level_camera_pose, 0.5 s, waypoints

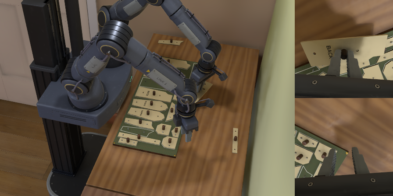R 150 1183 1060, 6 100 2, 32 0 -95, 30. L 225 1219 1361, -12 99 12, -72 0 -69, 11. Base. Camera 1294, 0 68 73, 100 0 0
R538796515506600502532500405030 L556805590488599512428500431011 B500500500

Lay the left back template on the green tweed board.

R558797522510600502522500403030 L540805600483598501497500400000
